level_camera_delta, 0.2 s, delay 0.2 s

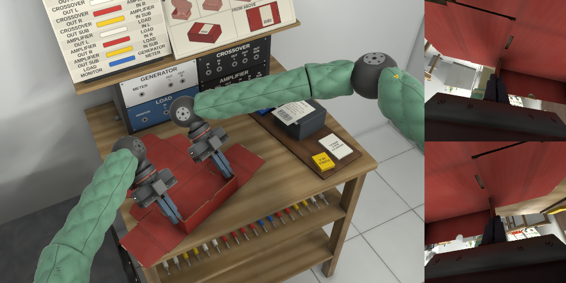R -10 919 746, 53 68 -51, 70 0 72, 2. L -149 921 603, 53 67 -52, 70 0 72, 2. Base. Camera 968, -4 73 69, 100 6 0

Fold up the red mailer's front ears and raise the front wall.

R522493477549500548498 L522490477549500549498 B500500500
